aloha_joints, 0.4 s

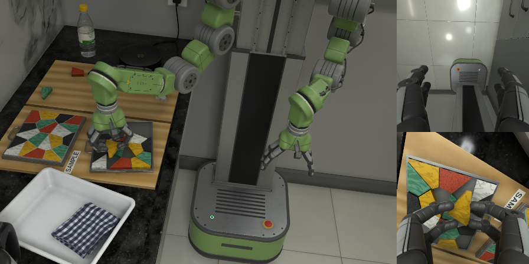R joints 38 3 44 72 104 165 127, 425 -473 58, -1 0 -100, 48 -88 0, 25, tips 19 -21 131, 18 20 131, -18 17 131, -18 -17 131. L joints -22 -36 69 78 122 146 -126, 381 76 26, 0 0 -100, 0 -100 0, 126, tips 18 74 147, 18 -74 147, -18 -74 147, -18 74 147. Torso joints 709. Base. Camera 1355 -162 978, -75 -4 -66, -11 99 7
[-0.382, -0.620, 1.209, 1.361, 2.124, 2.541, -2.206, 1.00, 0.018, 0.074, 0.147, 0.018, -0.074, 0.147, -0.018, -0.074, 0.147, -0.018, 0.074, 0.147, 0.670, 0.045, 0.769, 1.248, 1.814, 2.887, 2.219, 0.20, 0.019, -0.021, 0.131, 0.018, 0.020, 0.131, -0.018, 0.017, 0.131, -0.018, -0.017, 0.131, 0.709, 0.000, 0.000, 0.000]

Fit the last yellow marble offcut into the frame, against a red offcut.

[-0.382, -0.621, 1.209, 1.361, 2.124, 2.542, -2.206, 1.00, 0.018, 0.074, 0.147, 0.018, -0.074, 0.147, -0.018, -0.074, 0.147, -0.018, 0.074, 0.147, 0.635, 0.168, 0.578, 1.313, 1.854, 2.848, 2.458, 0.08, 0.019, -0.018, 0.129, 0.018, 0.015, 0.129, -0.018, 0.012, 0.129, -0.018, -0.012, 0.129, 0.709, 0.000, 0.000, 0.000]
